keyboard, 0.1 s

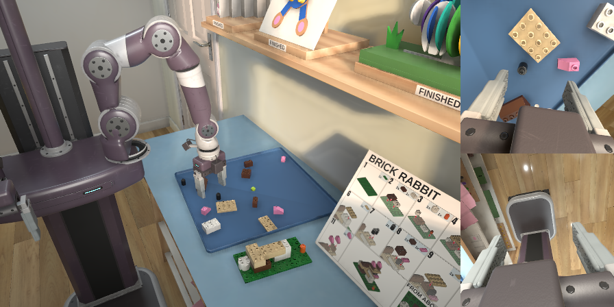R -464 482 486, 0 100 0, -90 0 -43, 94. L -92 676 893, 0 100 -1, -73 -1 -69, 78. Base. Camera 742, -2 52 85, 100 5 0

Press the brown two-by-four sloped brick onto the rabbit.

L> a8 f1 w16 q7
